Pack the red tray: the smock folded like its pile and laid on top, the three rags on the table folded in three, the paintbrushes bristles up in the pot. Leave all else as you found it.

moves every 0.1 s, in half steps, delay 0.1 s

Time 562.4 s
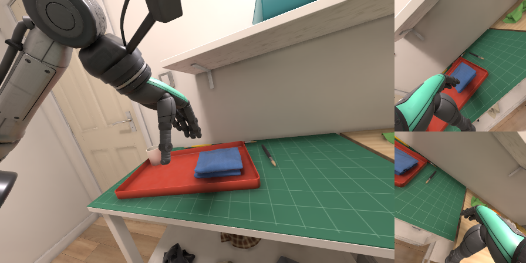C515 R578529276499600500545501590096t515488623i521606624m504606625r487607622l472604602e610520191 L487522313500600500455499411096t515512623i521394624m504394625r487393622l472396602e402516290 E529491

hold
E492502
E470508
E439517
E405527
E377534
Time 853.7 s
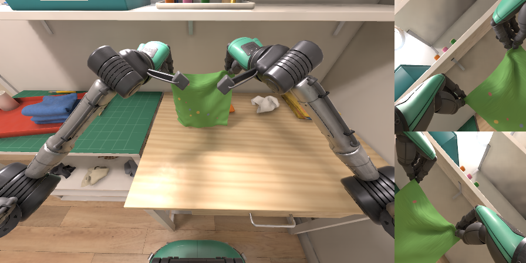C547 R525544355500575567466437570000t515544624i522551626m505549625r487547622l472549609e595571272 L476544355500574567479565427000t514456624i523449626m503455624r488453622l473451609e406571273 E500536

R500498500
hold
hold
hold
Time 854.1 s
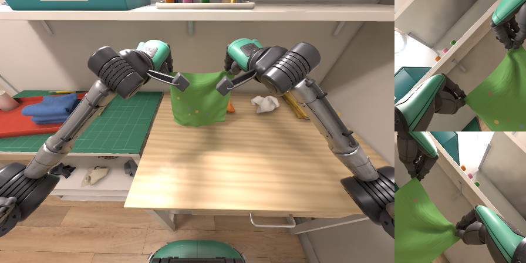C547 R525544356501574567466437570000t515544624i522551626m505549625r487547622l472549609e595571272 L476544355500574567479566428000t514456624i523449626m503455624r488453622l473451609e406571273 E500536

hold
hold
hold
hold
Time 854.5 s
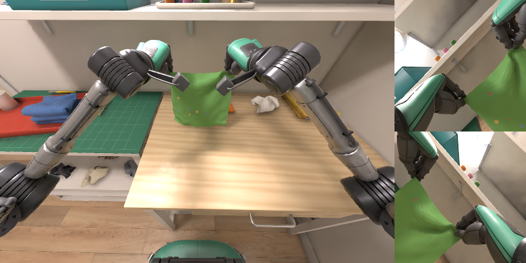C547 R525544355501575567466437570000t515544624i522551626m505549625r487547622l472549609e595571272 L476544355500574567479566428000t514456624i523449626m503455624r488453622l473451609e406571273 E500536

hold
hold
hold
hold
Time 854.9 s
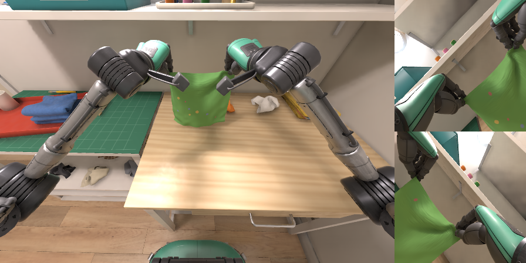C547 R525544355501575567466437570000t515544624i522551626m505549625r487547622l472549609e595571272 L476544355500574567479566428000t514456624i523449626m503455624r488453622l473451609e406571273 E500536

hold
hold
hold
hold
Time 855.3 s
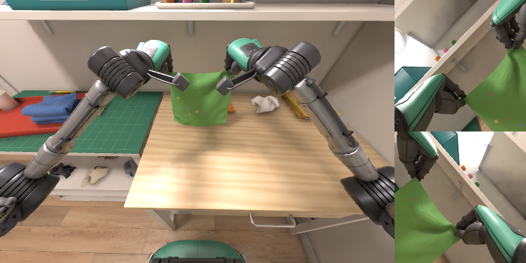C547 R525544355501574567466437570000t515544624i522551626m505549625r487547622l472549609e595571272 L476544355500574567479566428000t514456624i523449626m503455624r488453622l473451609e406571273 E500536

hold
hold
hold
hold
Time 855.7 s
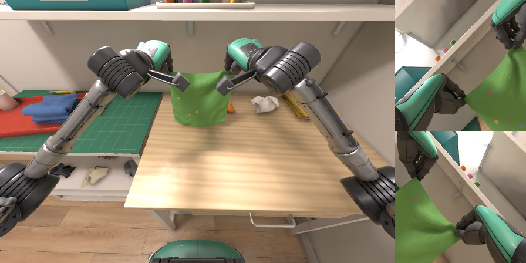C547 R525544355501574567466437570000t515544624i522551626m505549625r487547622l472549609e595571272 L476544355500574567479566428000t514456624i523449626m503455624r488453622l473451609e406571273 E500536

hold
hold
hold
hold
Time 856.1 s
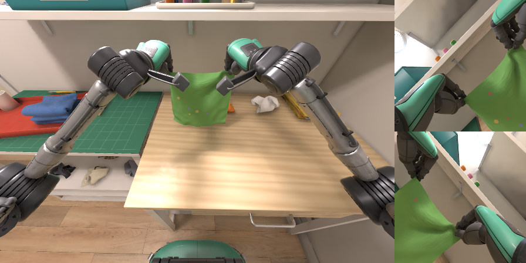C547 R525544355501575567466437570000t515544624i522551626m505549625r487547622l472549609e595571272 L476544355500574567479566428000t514456624i523449626m503455624r488453622l473451609e406571273 E500536

hold
hold
hold
hold
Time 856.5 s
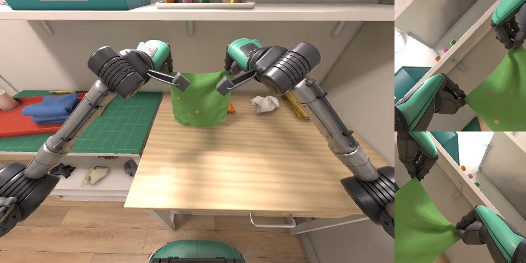C547 R525544355501575567466437570000t515544624i522551626m505549625r487547622l472549609e595571272 L476544355500574567479566428000t514456624i523449626m503455624r488453622l473451609e406571273 E500536

hold
hold
hold
hold
hold
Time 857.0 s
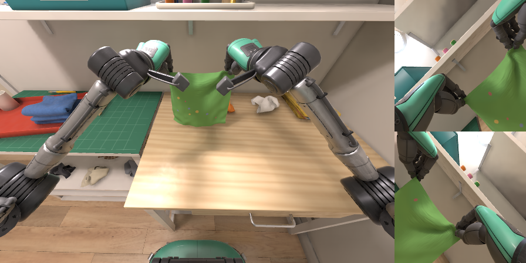C547 R525544355501575567466437570000t515544624i522551626m505549625r487547622l472549609e595571272 L476544355500574567479566428000t514456624i523449626m503455624r488453622l473451609e406571273 E500536

hold
R501502524 L501502524
R504504546 L500504548
R505508554 L503508554
R504512546 L502512546
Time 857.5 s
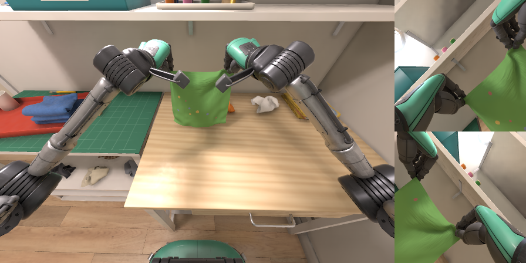C547 R525545362501575566466438571000t515544624i522551626m505549625r487547622l472549609e593571274 L475545362500574567479565427000t514456624i523449626m503455624r488453622l473451609e409570275 E500536

R501520528 L501520528
R500530508 L498530508
R500542492 L500542492
R499548482e515518471 L499546482
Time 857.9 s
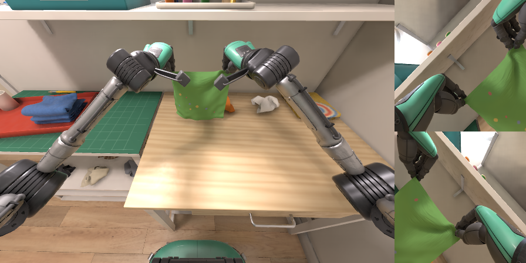C547 R525549367501575567466438570000t515544624i522551626m505549625r487547622l472549609e592572274 L475549367500574567479565427000t514456624i523449626m503455624r488453622l473451609e409572274 E500536

R499550476 L499550476
R498548470 L499550472e481518471
R498546466498498500500 L498548468498500500500
R498546466 L498546464
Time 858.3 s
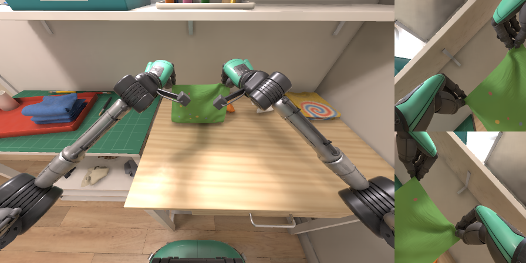C547 R525559362501574567466437570000t515544624i522551626m505549625r487547622l472549609e595576267 L475559362500574567479566428000t514456624i523449626m503455624r488453622l473451609e406576268 E500536

R498544464496500500500 L498544462496498500500
R496544462 L498544462
R498544462496500498500 L496544462496500502500
R498544462 L498544462
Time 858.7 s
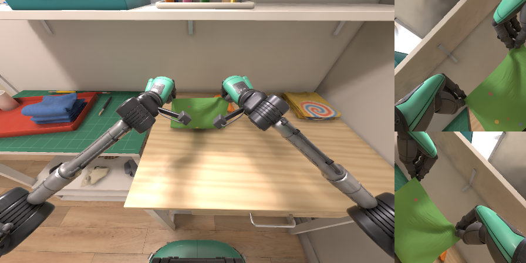C547 R525569354500576565466439571000t515544624i522552626m505549626r487547622l472549609e598580260 L475569354500575566480564426000t514456624i523449626m503455624r488453622l473451609e404580262 E500536

R498540460494500500500 L498540462494500500500
R498538458490500501500 L498540460490500501500
R498536458488500501500 L498538458488500501500e483500477
R496538458488500501500 L496538456488500501500e483500477
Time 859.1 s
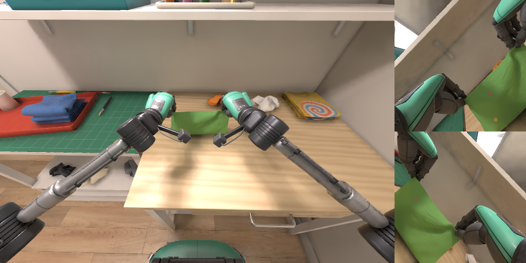C547 R525578345500579561466443575000t515545624i522552626m505549626r487547622l472549609e601583251 L475579345500579562479560423000t514456624i523449626m503455624r488453622l473451609e400583254 E500536

R496538456488500501500 L496536456490500501500e485502477
R498538456488500501500 L498536456488500501500
R498534456488500499500e513496477 L498534458488500501500
R498534456488500499500e513494479 L498534456486500501500
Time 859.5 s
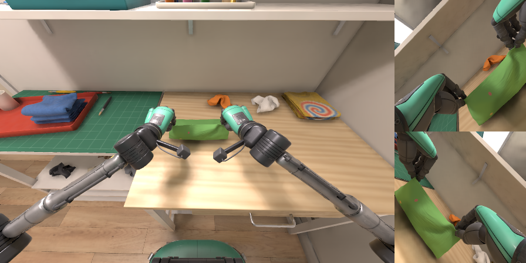C547 R525587335500584554466449579000t515545624i522552626m505549626r487547622l472549609e604583246 L475586335500584555479554418000t514456624i523449626m503455624r488453622l473451609e397583248 E500536

R498534456486500501500 L498534456484500503500
R498532456484500501500 L498534456484500503500
R496532456482500501500 L498532456484500501500
R498532454482500501500 L498534454482500501500
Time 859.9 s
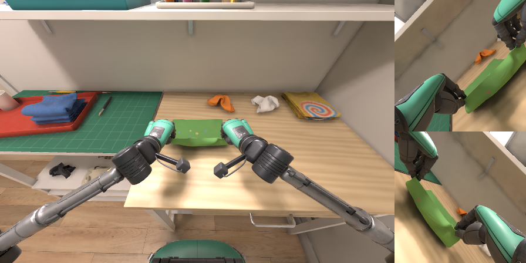C547 R525593327501588547466456583000t515545624i522552626m505549626r487547622l472549609e605583242 L475593327500588547479546414000t514456624i523449626m503455624r488453622l473451609e396584245 E500536

R498532454482500501500 L498532454482500501500
R498530458484500501500 L498532458484500501500
R497520474490500501500 L497518474490500501500
L499506490
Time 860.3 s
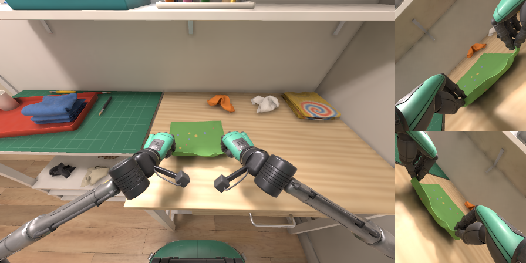C547 R525600317500593536467466588000t515545624i522552626m505549626r487547622l472549609e607583238 L475600317500593536479535409000t514456624i523449626m503455624r488453622l473451609e395584241 E500536

L500500500
hold
hold
hold
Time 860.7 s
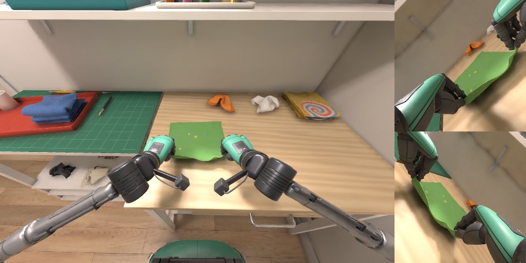C547 R525601315501594534467468589000t515545624i522552626m505549626r487547622l472549609e607583238 L475601316500594534479534408000t514456624i523449626m503454624r488453622l473451609e395584240 E500536

hold
hold
hold
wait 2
R501488518490500501500 L499488516490500501500
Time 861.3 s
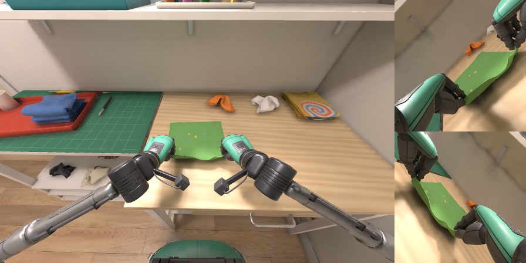C547 R525601316501594534467468589000t515545624i522552626m505549626r487547622l472549609e607583238 L475601316500594534479534408000t514456624i523449626m503454624r488453622l473451609e395584240 E500536

R502478538480500501500 L498478534480500501500
R501476550474500501500 L498476544474500501500e525492559
R501480552472500501500 L498480544472500501500
R501484550472500501500 L498482544472500501500
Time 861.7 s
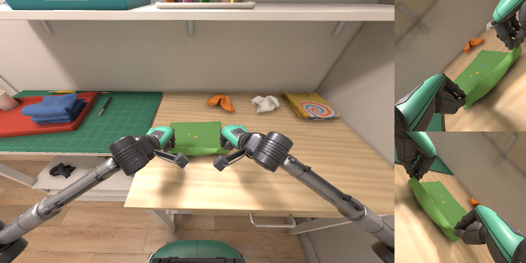C547 R525597324501598518467484593000t515545624i522552626m505549626r487547622l472549609e601583250 L474597323500598518479518404000t514456624i523449626m503454625r488453622l473451609e399583251 E500536

R501490550472500501500 L500490544472500501500
R501500552474500501500 L500500546474500501500
R503508552476500501500 L500508546476500501500
R502516548476500501500i497482491 L498514544476500501500
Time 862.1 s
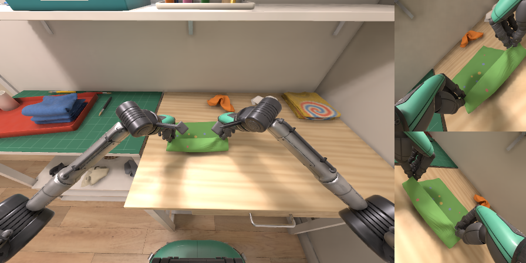C547 R524597334501600498467502594000t515545624i522552626m505550626r487547622l472549609e593582263 L474597332500600498479498402000t514455623i523449626m503454625r488453622l473451609e406582262 E500536

R500522546476500503500 L498520540476500501500
R500528542480500503500 L500526536480500501500
R500532538484500501500 L500532534482500501500
R500534534486500501500 L498536530484500501500
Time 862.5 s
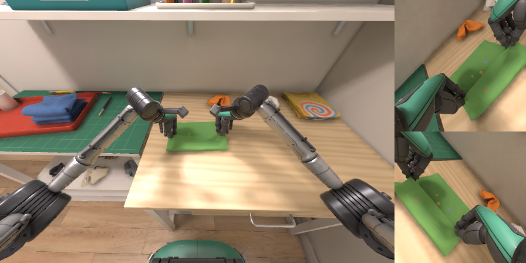C547 R524603342500598482466517593000t516546624i523552626m505550626r487547622l472549609e586580270 L473603340500598482479483404000t514455623i523449626m502454625r488453622l473451609e412580268 E500536

R500534532486500501500 L497534526486500501500
R501522520 L499522516
R500508506498500500500
hold
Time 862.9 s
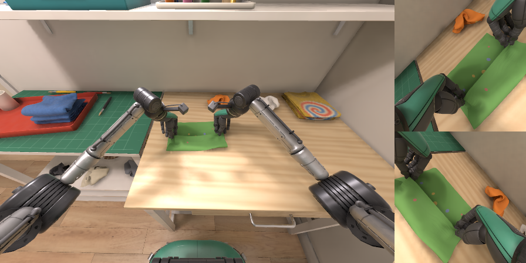C547 R524608347500597475466523591000t516546624i524552626m505550626r487547622l472549609e582580273 L473608343500597476479476405000t514455623i523449626m502454625r488453622l473451609e414580270 E500536

hold
hold
hold
R500500502 L494502504
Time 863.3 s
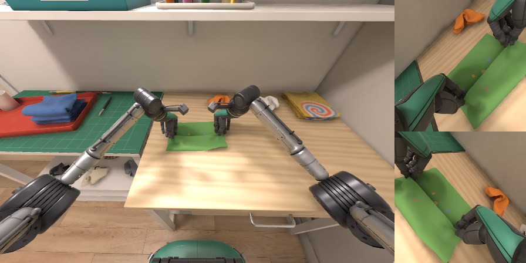C547 R524608347500597476466523591000t516546624i524552626m505550626r487547622l472549609e582580273 L473608343500597476479477405000t514455623i523449626m502454625r488453622l473451609e414580270 E500536

R500502502 L490502508
hold
L498500502
hold
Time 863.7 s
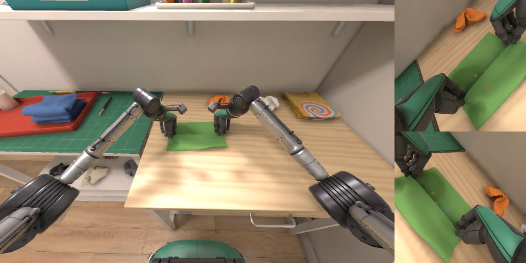C547 R524608347500597476466523591000t516546624i524552626m505550626r487547622l472549609e582580273 L471608344500597476479477405000t514455623i523449626m502454625r488453622l473451609e414580270 E500536

hold
Rt503524487i496486493m499492495r500502500l499502501 Lt504477488i496517492m502505496r499497500l499498501
Rt501504496i498499498m498505498r499510501l498509502 Lt502495496i498502498m501493500r499488501l497490502
Rt500482501i499514500m499516501r499519501l498521501 Lt501517501i498485500m501480501r499475502l498479501
Rt501478502i500519500m500519501r500521500l501523500 Lt501525502i500478500m501475501r500479500l501477499
Rt501472501i499520499m501514499r501514499l502516499 Lt501529502i498480499m501482499r501488499
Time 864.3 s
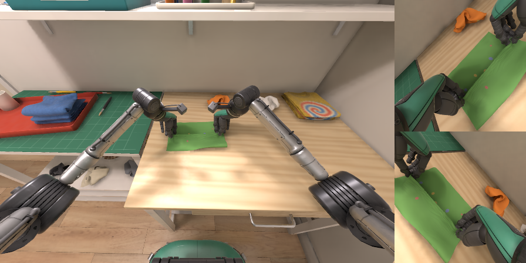C547 R524608347500597476466523591007t515538623i522560626m503560626r487561623l470564611e582580273 L471608344500597476479477405006t515461623i522441626m503441626r487435623l470436611e414580270 E500536

Rt500485500i499511500m500511499r501508499l502508499 Lt500515500i499489499m501489499r501493498
Rt500494500i500503500r500506499l501503499 Lt500504500m500496500l501497500
Li500500501l500498500
Ri500499500m500501500l500501500 Li500501500
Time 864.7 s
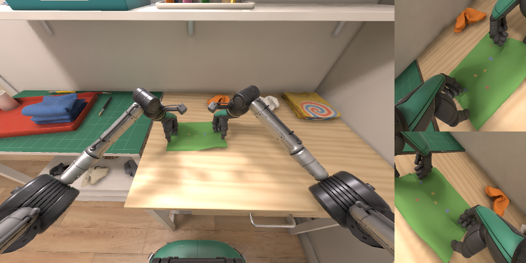C547 R524608347500597476466523591041t515519624i521575626m504574625r487573621l473576609e582580273 L471608344500597476479477405041t515481624i521425625m504426625r488426621l473424609e414580270 E500536

Li500501500
hold
hold
R498488502510504499500 L502488502508500500500
R496478504518506497500 L504478504518500499500
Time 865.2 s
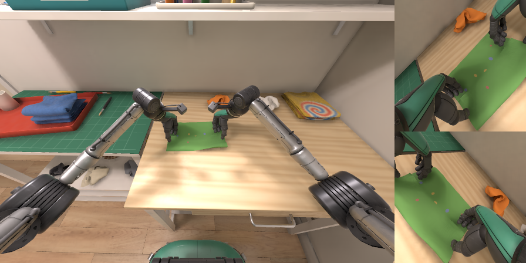C547 R523607347500598478467521592040t515519625i521574625m504574625r487575621l473577609e583580272 L471608344500598478479479405040t515481625i521426625m504426625r488425621l472423609e414580270 E500536

R492478504522504497500 L510478503524500499500
R488486505522502499500 L514486503524500499500
R484496507522502499500e509506488 L518496507522500499500
R482502507520502499500 L520502509520500499500
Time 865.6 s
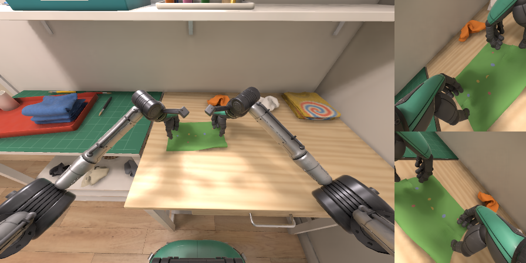C547 R521604349500600494470506595040t515519625i521574625m504574625r487575621l472577609e584581270 L474604346500600495479495402040t515481625i521426625m504426625r488425621l472423609e412581268 E500536

R486502505514500499500 L516502505
hold
hold
hold
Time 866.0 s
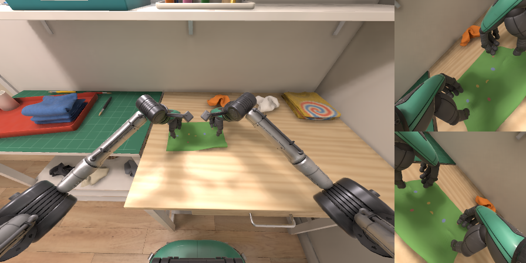C547 R519605350500600500470500595040t515519625i521574625m504574625r487575621l473577609e585582269 L476605347500600500479500402040t515481625i521426625m504426625r488425621l472423609e413582267 E500536

hold
R502514500 L500514502
R502528502 L500528504
R500530500 L502530502
R498520500 L500520500
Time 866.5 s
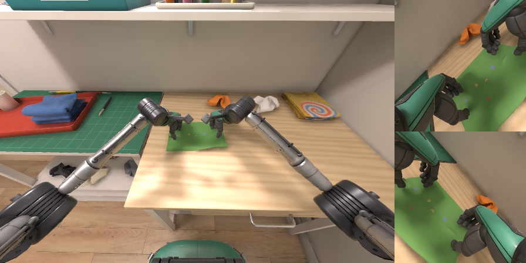C547 R520609350500600500470500595040t515519625i521574625m504574625r487575621l473577609e585583268 L476609348500600500479500402040t515481625i521426625m504426625r488425621l472423609e413583266 E500536

R500514500 L500514500
R500512500 L500512500502500500500
R500508500 L500510500
R500506500
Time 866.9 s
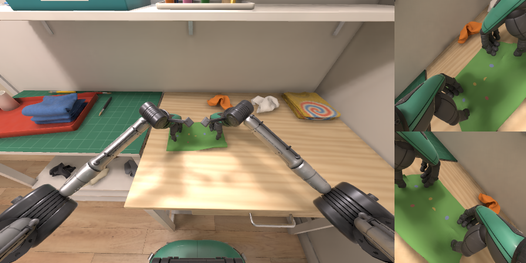C547 R519611350500600500470500595040t515520625i521574625m504574625r487575621l473577609e584584268 L476611348500600501479501402040t515481624i521426625m504426625r488425621l472423609e413584266 E500536

hold
hold
Rt500505500i500495500m500495500r500496500l500496500 Lt500495500i500505500m500505500r500505500l500505500
hold
Rt500505500i500495500m500495500r500496500l500496500 Li500505500m500505500l500505500
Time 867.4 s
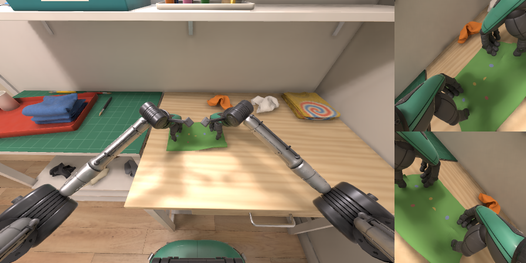C547 R519611350500600500470500595034t515521625i521571626m504571625r487572621l472574609e584584268 L476611348500600500479500402036t515480625i521430625m504429625r488429621l472427609e413584266 E500536

Rt500505500i500494500m500495500r500496500l500495500 Lt500495500i500505500m500505500r500504500l500505500
Rt500505500i500495500m500495500r500496500l500495500 Lt500494500i500505500m500505500r500504500l500505500
Rt500506500i500494500m500495500r500496500l500495500 Lt501499500i500505500m500505500r500504500l500505500
Rt500506500i500494500m500495500r500496500l500495500 Li500505500m500505500r500504500l500505500
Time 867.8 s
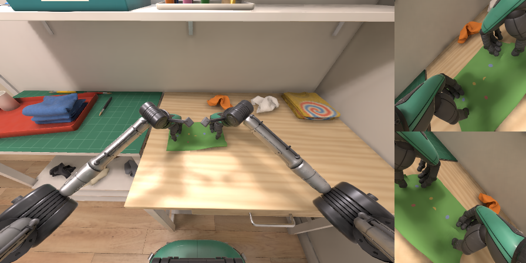C547 R519611350500600500470500595025t515525625i521564626m504565625r487567621l472568609e584584268 L476611348500600500479500402029t514479625i521436625m504435625r488433621l472433609e413584266 E500536

Rt500507500i500494500m500495500r500496500l500495500 Li500505500m500505500r500504500l500505500
Rt500507500i500494500m500495500r500496500l500494500 Li500505500m500505500r500504500l500505500
Rt501507500i500494500m500495500r500496500l500494500 Li500505500m500505500r500504500l500506500
Rt501508499i500494500m500495500r500496500l500494500 Li500505500m500505500r500504500l500506500
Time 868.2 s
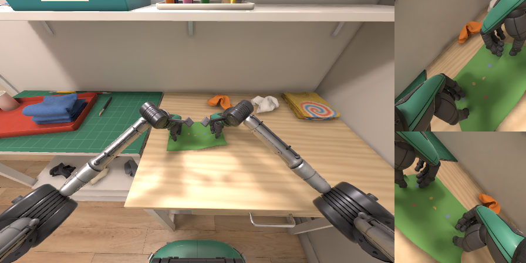C547 R519611350500600500470500595013t514530625i521557626m504559626r487562621l472561609e584584268 L476611348500600500479500402023t515479625i521442626m504441625r488438621l472439609e413584266 E500536

Rt501508499i500493500m500494500r500496500l500494500 Li500505500m500505500r500504500l501506500
Rt500508499i500492499m500494500r500496500l500494500 Li500506500m500505500r500504500l501506500
Rt500503499i500491498m500494500r500496500l500494500 Li500506500m500506500r500504500l500506500
Rm500493499r500496500l501494500 Li500506499m500506500r500504500l500506500
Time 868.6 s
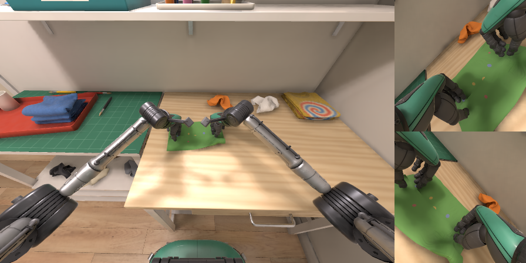C547 R519611350500600500470500595002t515535625i521549625m504553627r487557621l472553610e584584268 L476611348500600500479500402017t515479625i521448626m504448626r488443621l472447609e413584266 E500536

Rt500505499i500499500m500497499r500494500 Li500505499m500506500r500505500
Rt501516495i499495498m501496497r500491500 Lt501483497i499507497m500503498r500509500
Rt503528490i498489495m501493496 Lt502471492i499511495m501505496
Rt504533484i498485492m501490494 Lt504463488i498514493m501507495
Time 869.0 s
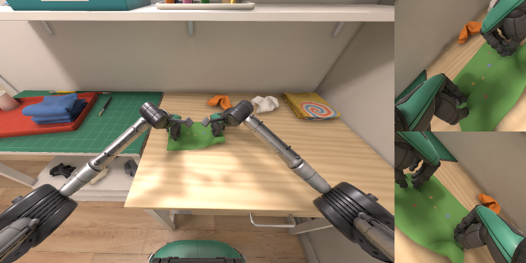C547 R519611350500600500470500595000t514538624i521546624m504552626r487550622l473549610e584584268 L476611348500600500479500402004t515473624i521456623m504453625r487450622l472451609e413584266 E500536

Rt505529486i497485493
Lt503477491i497512494m500506498
Lt504478490i497513493m500505498
Lt504477490
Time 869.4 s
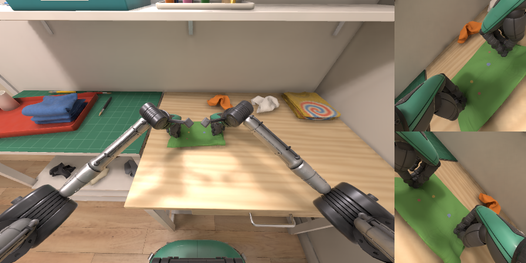C547 R519612350500600500470500595000t512546621i521545624m503549624r487547621l473549610e584584268 L476611348500600501479501402000t514461622i521456624m504457623r488453621l472451609e413584266 E500536

hold
Lm501504498
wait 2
R500500500 L500504500
R500488500 L500492500
R500474500 L500476500
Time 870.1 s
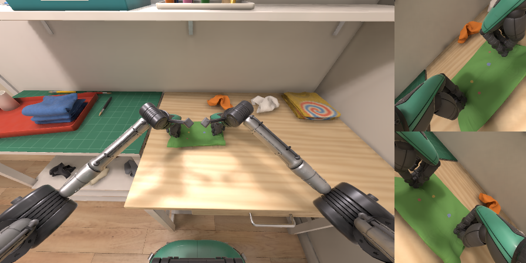C547 R519612350500600500470500595000t512546621i521545624m503549624r487547621l473549610e584584268 L476611348500600501479501402000t514460622i522455624m503457623r488453621l472451609e413584266 E500536

R500464500 L500466500
R500462500 L500462498
R500462500 L500464498i497515492
R500466500 L500466500e497486514
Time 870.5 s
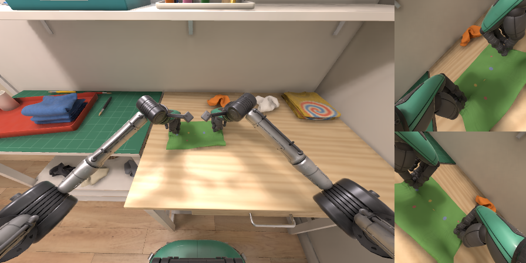C547 R520603350500600500470500595000t512546621i521545624m503549624r487547621l473549610e584582270 L476603348500600501479501402000t514459621i522454624m503457623r488453621l472451609e413582268 E500536

R500478500 L500478500
Rt506522489i498489494r500504500l500504500 Li498513493m501500498r500496500l500496500
Rt505515493i498493496m501495497
Rt503507497i500497498m501497499 Lm501501498
